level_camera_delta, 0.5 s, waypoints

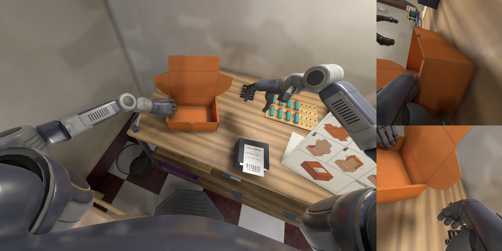R 288 483 402, 0 100 1, -61 -1 79, 79, tips 15 -1 124, 21 94 125, 4 94 125, -13 94 122, -27 91 108. L -99 604 443, 16 82 55, -98 9 16, 7, tips 15 -40 121, 21 -62 125, 4 -62 125, -13 -61 122, -28 -62 109. Base. Head 6 59. Camera 630, 0 86 51, 100 0 0

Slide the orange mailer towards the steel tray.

R559501525499538499499t500500500i500500500m500500500r500500500l499503498 L499473496487500501522t500515502i500493500m500492500r500490500l500489500 B500500500
